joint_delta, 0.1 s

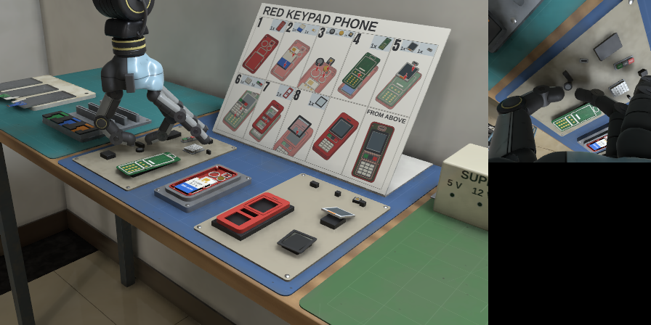R joints -14 51 -19 99 22 32 43, 751 -25 21, 3 -4 -100, 51 -86 5, 17, tips 0 -21 158, 30 123 159, 0 19 160, -30 124 157. Torso joints 583. Camera -11 -569 398, 84 36 -41, 40 -92 3

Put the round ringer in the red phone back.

R504510505499503491497501t500499500i500502498m500500500r500500500
